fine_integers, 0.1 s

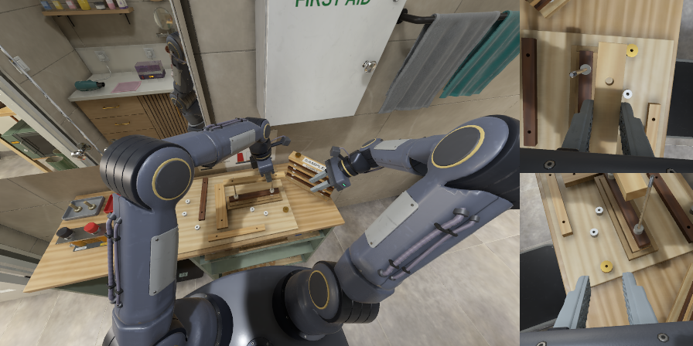R 389 -296 215, 17 62 -76, 97 -26 1, 32. L 460 -135 223, -1 -20 -98, -100 1 0, 25. Base. Camera 48 -18 743, 63 -13 -76, -20 -98 0
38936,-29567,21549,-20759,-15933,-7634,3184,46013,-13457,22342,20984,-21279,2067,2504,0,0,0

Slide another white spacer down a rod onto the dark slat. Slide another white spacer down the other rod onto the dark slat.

38913,-29562,21700,-20738,-15932,-7624,3184,46998,-13727,22054,21104,-21133,2260,1693,-4,1,-1
